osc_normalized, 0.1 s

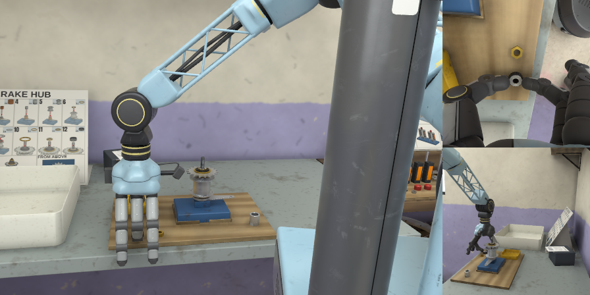R 471 509 23, -1 0 -100, -96 -28 1, 19, tips 0 -23 158, 30 95 176, 0 19 160, -30 94 176. Camera -309 280 453, 96 6 -27, 8 -100 4

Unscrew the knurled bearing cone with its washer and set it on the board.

[0.000, 0.001, 0.051, 0.000, 0.000, 0.000, 0.72, 0.000, -0.008, 0.001, 0.000, 0.000, 0.000, 0.000, 0.007, 0.000, 0.000, 0.000, 0.000]
